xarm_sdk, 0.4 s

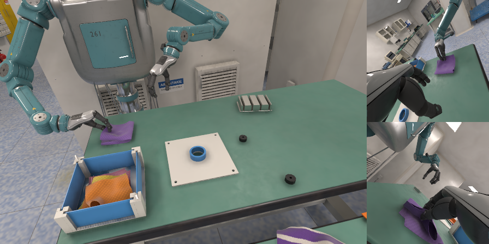R 393 -50 33, -1 64 -76, 0 76 65, 0, tips 16 42 126, 22 54 126, 5 51 127. L 345 186 142, 5 -7 -100, -65 75 -8, 62, tips 15 -8 124, 21 -85 125, 4 -86 125. Base. Camera 1102 175 503, -81 10 -57, 18 98 -8
right.set_servo_cartesian([393.4, -50.3, 32.9, 139.8, -0.2, -179.6])
right.set_gripper_position(0)
right.move_thumb(15.6, 42.0, 125.9)
right.move_index(21.9, 53.7, 126.4)
right.move_middle(5.1, 51.1, 126.7)
left.set_servo_cartesian([345.0, 185.7, 141.6, -175.3, -0.2, -139.1])
left.set_gripper_position(553)
left.move_thumb(14.8, -8.2, 124.1)
left.move_index(21.0, -85.4, 125.2)
left.move_middle(4.3, -86.0, 125.4)
base.move(0.0, 0.0, 0.0)

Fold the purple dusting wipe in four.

right.set_servo_cartesian([395.3, -54.7, 29.0, 138.6, -0.3, -179.2])
right.move_thumb(17.0, 67.0, 116.4)
right.move_index(19.8, 38.4, 120.0)
right.move_middle(5.1, 41.6, 121.6)
left.set_servo_cartesian([345.0, 185.7, 141.5, -175.3, -0.2, -139.1])
left.set_gripper_position(555)
left.move_thumb(15.0, -8.5, 124.1)
left.move_index(21.0, -85.9, 125.2)
left.move_middle(4.4, -85.9, 125.5)
